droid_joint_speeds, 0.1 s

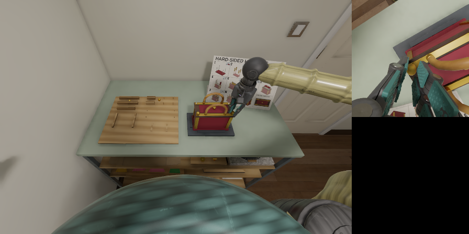R joints 100 79 78 128 90 86 105, 550 -389 181, 1 0 -100, 83 56 1, 18. Torso joints 697. Base. Head -10 51. Camera 125 -14 720, 62 -11 -78, -17 -99 0

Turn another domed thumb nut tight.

[0.09, -0.02, -0.09, -0.02, 0.04, 0.02, -1.87, 0.84, -0.001, 0.000, 0.000, 0.00, 0.00, 0.00]
